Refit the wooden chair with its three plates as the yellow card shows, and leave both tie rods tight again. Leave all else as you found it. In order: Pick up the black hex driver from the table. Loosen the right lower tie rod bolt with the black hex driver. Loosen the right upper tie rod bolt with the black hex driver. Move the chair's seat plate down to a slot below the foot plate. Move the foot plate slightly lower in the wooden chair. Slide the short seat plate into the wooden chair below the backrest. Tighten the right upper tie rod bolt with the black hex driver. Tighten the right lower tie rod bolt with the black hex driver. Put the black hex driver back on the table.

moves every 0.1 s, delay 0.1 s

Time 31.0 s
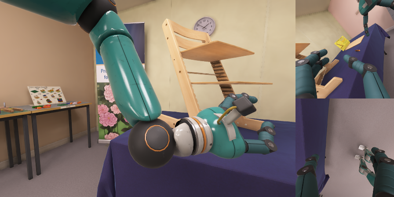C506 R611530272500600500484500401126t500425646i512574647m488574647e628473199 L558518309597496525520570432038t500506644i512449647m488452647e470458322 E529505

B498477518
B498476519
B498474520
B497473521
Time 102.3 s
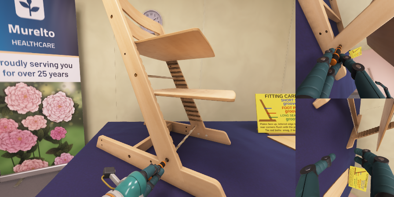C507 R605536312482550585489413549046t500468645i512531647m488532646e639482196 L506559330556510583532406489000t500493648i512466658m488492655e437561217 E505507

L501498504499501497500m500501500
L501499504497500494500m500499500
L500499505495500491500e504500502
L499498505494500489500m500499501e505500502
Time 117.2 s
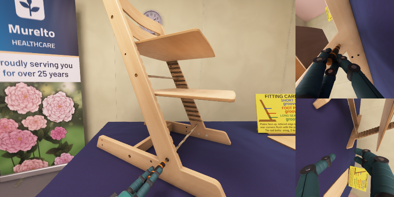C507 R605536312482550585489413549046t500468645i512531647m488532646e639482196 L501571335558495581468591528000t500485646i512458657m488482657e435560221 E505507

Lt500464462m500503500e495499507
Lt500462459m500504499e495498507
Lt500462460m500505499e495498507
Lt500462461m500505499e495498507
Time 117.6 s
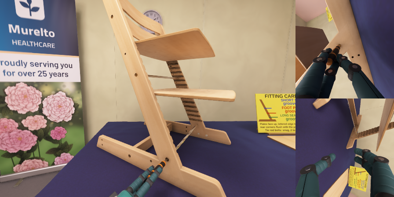C507 R605536312482550585489413548046t500468645i512531647m488532646e639481196 L501571335558495581468591528000t500486646i512458657m488482657e431560224 E505507

Lt500463462m500502500e495498508
Lt500464463e494497508
Lt500464464m500501500
L500507504501500501500t500465465m500501500e494497509
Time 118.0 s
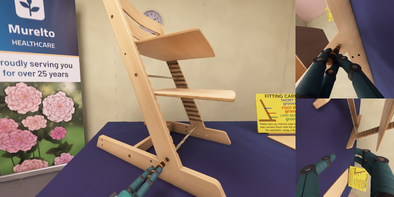C507 R605536312482550585489413548046t500468645i512531647m488532646e639481196 L501571335558495581468590528000t500486646i512459657m488482657e428559226 E505507

Lt500466466m500502500e492496511
Lt500466467m500503500e492496510
Lt500467468e492496510
L499507504m500504499e492496511
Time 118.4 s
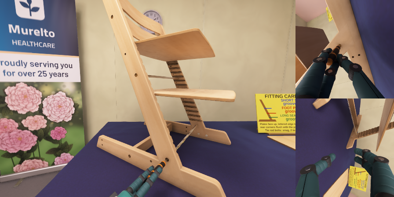C507 R605536312482550585489413548046t500468645i512531647m488532646e639481196 L501571335558494581468590529000t500486646i512459657m488482657e425558228 E505507

Lm500505499e491495512
Lm500502500e490493514
L499507504e489492516
Le488491518
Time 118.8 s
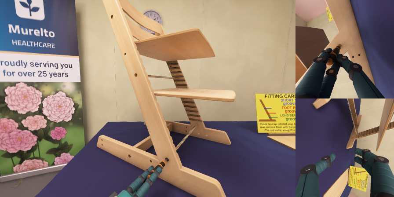C507 R605536312482550585489413548046t500468645i512531647m488532646e639481196 L501571335558494581468590529000t500487646i512459657m488484657e421556231 E505507

Lt500469471m500499500e487490520
Lm500500499e490491518
Lt500468470m500501500
Lt500467469
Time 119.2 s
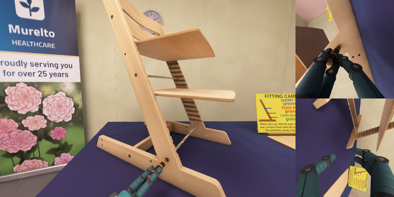C507 R605536312482550585489413548046t500468645i512531647m488532646e639481196 L501571335559494581469590529000t500487646i512459657m488483657e416553237 E505507

Lt500466468
Lt500469471
Lt500467468
L500506503498500499500t500467469m500502500
L502505502494501496500t500469471m500503500
L503505502493501493500
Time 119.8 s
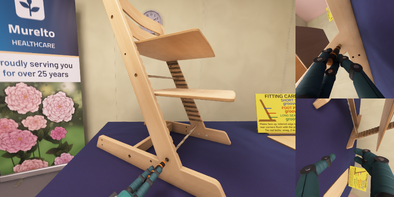C507 R605536312482550585489413548046t500468645i512531647m488532646e639481196 L501571335559495581469591528000t500487646i512460657m488483657e416553237 E505507

L503506502494500492500t500467469m500504499
L503506503495500495500m500504499
Lt500468471m500505499
Lt500466469m500503500
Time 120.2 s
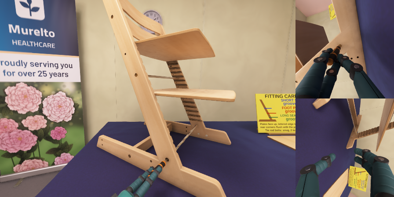C507 R605536312482550585489413548046t500468645i512531647m488532646e639481196 L502571334558496581478595521000t500488646i512461657m488485657e416553236 E505507

Lt500467469m500501500
Lt500468471
L502504503495501497500m500498500
L503504502492501494500t500467470m500499500
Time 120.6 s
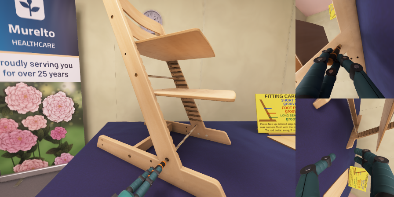C507 R605536312482550585489413548046t500468645i512531647m488532646e639481196 L502571334558496581478595521000t500488646i512460657m488485657e417554236 E505507

L504504502491501492500t500466469
L504504502491501491500t500469472
L504503503493500493500t500467469m500499500
L503503503t500467470m500501500
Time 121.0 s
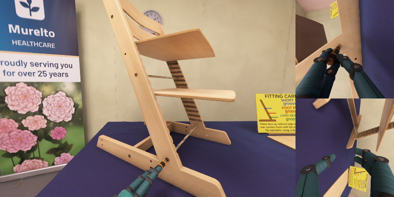C507 R605536312482550585489413548046t500468645i512531647m488532646e639481196 L503572333558498581486598513000t500488646i512460657m488486657e417554235 E505507

Lt500469472
Lm500502499
Lt500468470
Lt500467470
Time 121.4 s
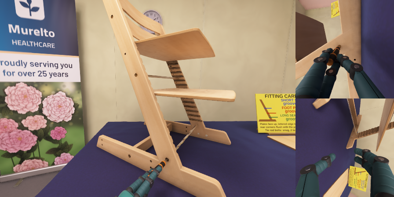C507 R605536312482550585489413548046t500468645i512531647m488532646e639481196 L503572333558498581489599511000t500488646i512461657m488486657e418554234 E505507

L502503504496501496500t500470473m500504499
L502503504493501493500t500468470m500504499
L502504504492500492500t500468471m500505499
L502504504492500491500t500470473
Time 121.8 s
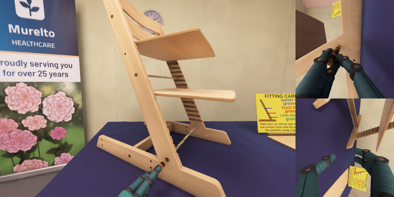C507 R605536312482550585489413548046t500468645i512531647m488532646e639481196 L503572333559498581493600507000t500487646i512461657m488488656e417554235 E505507

L502503504493500493500t500468471m500506499
L501503505m500507499
Lt500470473
Lt500469472m500505499
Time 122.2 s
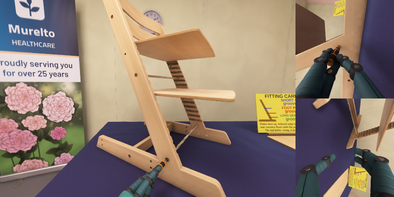C507 R605536312482550585489413548046t500468645i512531647m488532646e639481196 L504572332559499581500600501000t500487646i512461657m488487657e418555234 E505507

Lt500468471m500508498
L500504505495500496500t500470474m500509498
L501504504493499493500t500468471m500508498e501499504
L502504504491499491500t500469472m500501500e502499504
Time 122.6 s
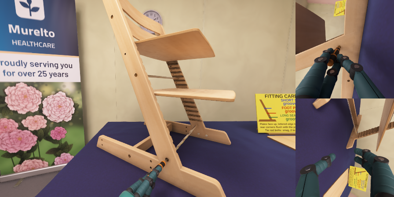C507 R605536312482550585489413548046t500468645i512531647m488532646e639481196 L504572332559499581503600500000t500488646i512462657m488487657e418555234 E505507

L501504505491500491500t500471474m500501500e502499503
L500504505493500493500t500470473m500498500
Lt500469472m500498500
Lt500471474m500499500
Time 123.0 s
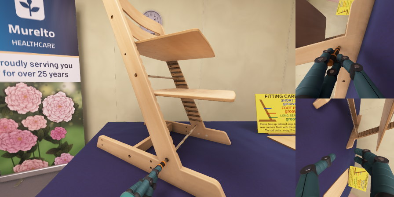C507 R605536312482550585489413548046t500468645i512531647m488532646e639482196 L505572332558499581512599493000t500487646i512462657m488487657e418555234 E505507

Lt500469472
Lm500501500
L500504505495499495500t500470474
L502504504492499491500t500469473
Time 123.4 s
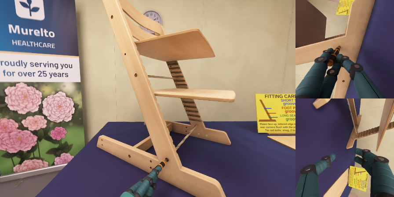C507 R605536312482550585489413548046t500468645i512531647m488532646e639482196 L505572332558499581513599493000t500487646i512462657m488487657e418555234 E505507

L502503504490499490500t500467477
L502503504490499489500t500466476
L501503505492499491500t500466475
Lt500468476
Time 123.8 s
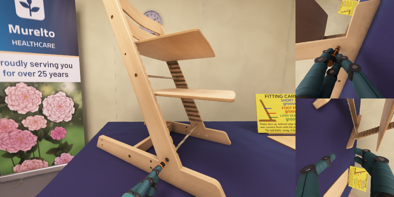C507 R605536312482550585489413548046t500468645i512531647m488532646e639482196 L506572331558499582523596485000t500486647i512462657m488487657e419555233 E505507

Lt500471478
Lm500500499
Lm500499500
L499503506496499496500t500470477
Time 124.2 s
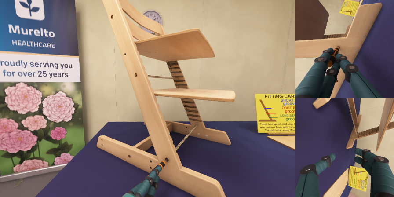C507 R605536312482550585489413548046t500468645i512531647m488532646e639482196 L506572330558499582526595482000t500486647i512462657m488486657e419556233 E505507

L501503505494499493500m500498500
L501503505493499491500m500497500
L501503505492499491500m500495500
L500503505494499493500
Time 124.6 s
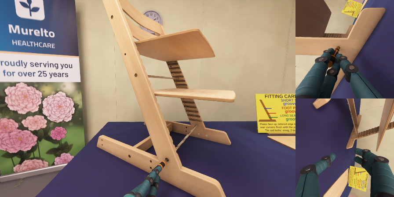C507 R605536312482550585489413548046t500468645i512531647m488532646e639482196 L507572330557499582535591477000t500486647i512464657m488487657e420556233 E505507

Lt500469476m500493500
Lm500492501
Lm500491501
L499504506497500499500m500490501
L499503505495500496500t500469476
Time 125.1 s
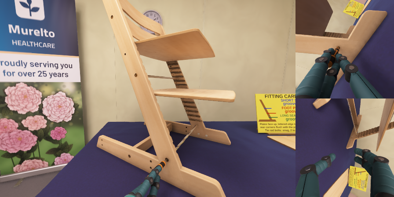C507 R605536312482550585489413548046t500468645i512531647m488532646e639482196 L508572330556499583538589475000t500485647i512464657m488486657e421556232 E505507

L501503505493500493500m500489501
L501503504492499491500t500469475
L501502505492499491500m500488501
L500503505493500493500m500487501
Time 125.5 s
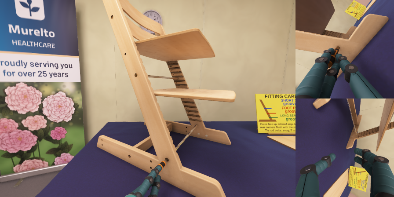C507 R605536312482550585489413548046t500468645i512531647m488532646e639482196 L508571329556499583546584470000t500485647i512464657m488486657e422557231 E505507

Lt500472473
Lm500486501
Lt500472472m500485501
Lt500470472
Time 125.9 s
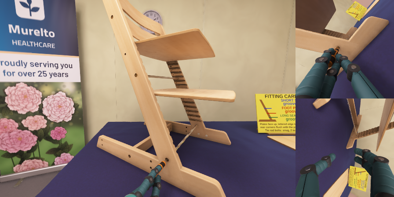C507 R605536312482550585489413548046t500468645i512531647m488532646e639482196 L508571329556500583548581468000t500485646i512465657m488486657e422557230 E505507

L500503505495499495500t500471472m500483501
L502503504492498492500t500469471m500482501
L502502504491498490500t500470472e505502499
L501502504491499489500t500471473
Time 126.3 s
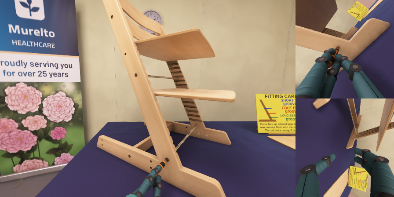C507 R605536312482550585489413548046t500468645i512531647m488532646e639482196 L509571329555500583553577465000t500485645i512465657m488486657e423557229 E505507

L500503505493500492500t500472474
Lt500474476
L499504506497499498500t500474475
Lt500475483i500543484
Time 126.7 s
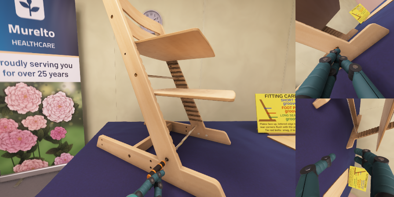C507 R605536312482550585489413548046t500468645i512531647m488532646e639481196 L509571329555501583559571461000t500482643i512491655m488480657e423557229 E505507

Lt500482484i500505499m500502500
Lt500485487i500494500m500493500
Lt500506499i500489500m500487500
Lt500517503i500489500m500488500
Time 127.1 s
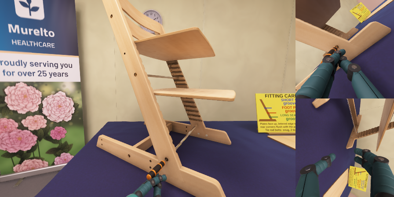C507 R605536312482550585489413548046t500468645i512531647m488532646e639481196 L510571329555501583559570460000t500480642i512494653m488476658e424557229 E505507

Li500489500m500488500
Lt500516503i500489500m500488500
Lt500516502i500489500m500488500
Lt500515502i500489500
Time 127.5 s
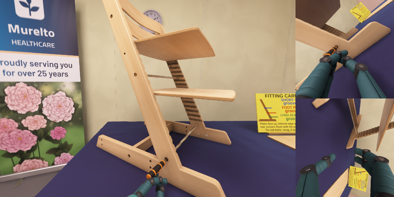C507 R605536312482550585489413548046t500468645i512531647m488532646e639481196 L510571329555501583560570460000t500488640i512501648m488474658e424557229 E505507

Lt500515502i500489500m500489500
Lt500516502i500489500
Lt500518504i500489500
hold
